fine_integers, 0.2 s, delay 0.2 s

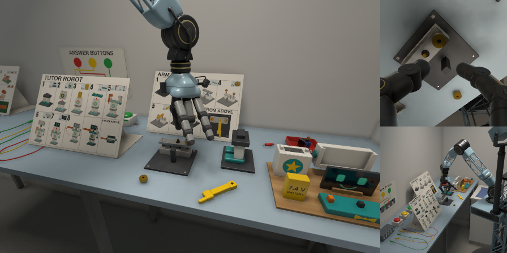R 688 -39 128, -2 -3 -100, -53 -85 3, 35, tips 0 -30 176, 30 124 158, 0 28 178, -30 123 158. Base. Camera 246 -341 369, 78 48 -41, 53 -85 0
68804,-3886,12838,29936,-8496,-122,3486,0,-3032,17567,3034,12364,15797,0,2785,17785,-3035,12318,15842,0,0,0

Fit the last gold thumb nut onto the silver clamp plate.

66547,-3366,12919,30925,3662,7,3545,0,-3056,17561,3034,12446,15721,0,2810,17772,-3034,12540,15623,-6,-2,1
